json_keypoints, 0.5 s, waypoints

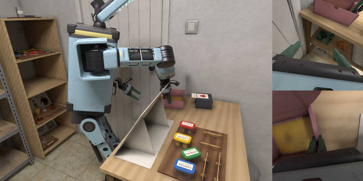R 471 9 853, 24 -11 -97, -44 -90 -1, 9. L 280 231 817, 79 -21 -57, -26 -97 0, 110. Base. Camera 66 -1059 1418, 14 91 -39, 99 -16 -3
{"right": {"points": [442.6, 21.9, 968.8, 477.3, 22.1, 853.0, 464.6, -3.9, 852.8]}, "left": {"points": [185.3, 256.2, 886.1, 263.6, 168.3, 817.1, 296.9, 293.9, 817.2]}, "base": [0.0, 0.0, 0.000]}

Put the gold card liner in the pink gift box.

{"right": {"points": [409.2, -1.3, 968.8, 441.6, -7.8, 853.0, 431.3, -25.0, 852.8]}, "left": {"points": [185.0, 255.9, 886.1, 263.4, 168.0, 817.1, 296.8, 293.7, 817.5]}, "base": [0.1, 0.0, 0.000]}
